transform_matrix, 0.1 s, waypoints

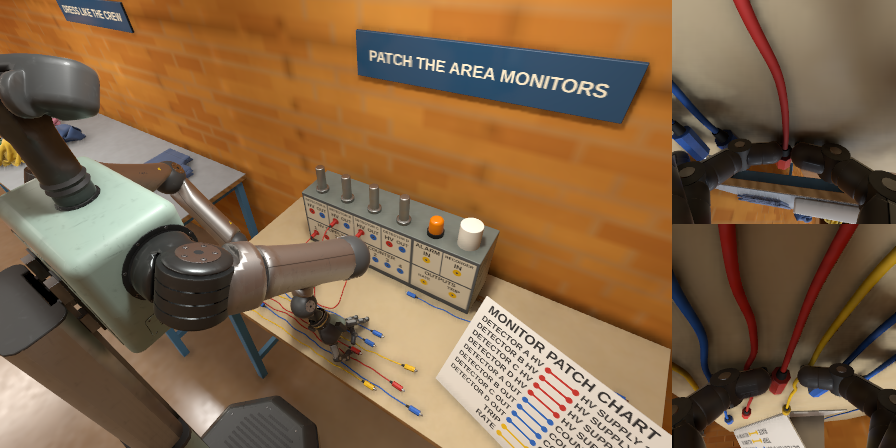R 384 -266 3, 20 -54 -82, 96 26 6, 19, tips 0 -19 127, 23 106 126, 0 18 129, -23 100 131. L 383 310 4, 24 53 -81, -96 27 -11, 6, tips 0 14 128, 23 -99 133, 0 -9 130, -23 -87 142. Base. Camera -61 -646 1071, 56 48 -68, 59 -80 -9
right matrix: -0.185 0.963 0.196 0.384 0.803 0.263 -0.535 -0.266 -0.567 0.058 -0.822 0.003; gripper: 0.019; thumb: 0.000 -0.019 0.127; index: 0.023 0.106 0.126; middle: 0.000 0.018 0.129; ring: -0.023 0.100 0.131
left matrix: -0.166 -0.956 0.241 0.383 -0.804 0.273 0.529 0.310 -0.572 -0.106 -0.814 0.004; gripper: 0.006; thumb: 0.000 0.014 0.128; index: 0.023 -0.099 0.133; middle: 0.000 -0.009 0.130; ring: -0.023 -0.087 0.142
base: 0.000 0.000 0.000

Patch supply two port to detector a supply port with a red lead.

right matrix: -0.203 0.962 0.185 0.383 0.797 0.272 -0.539 -0.266 -0.569 0.038 -0.822 0.000; gripper: 0.034; thumb: 0.000 -0.027 0.130; index: 0.023 0.103 0.129; middle: 0.000 0.024 0.132; ring: -0.023 0.103 0.129
left matrix: -0.171 -0.959 0.226 0.382 -0.799 0.269 0.538 0.311 -0.576 -0.088 -0.812 0.001; gripper: 0.000; thumb: 0.000 0.010 0.126; index: 0.023 -0.090 0.139; middle: 0.000 -0.002 0.126; ring: -0.023 -0.090 0.139
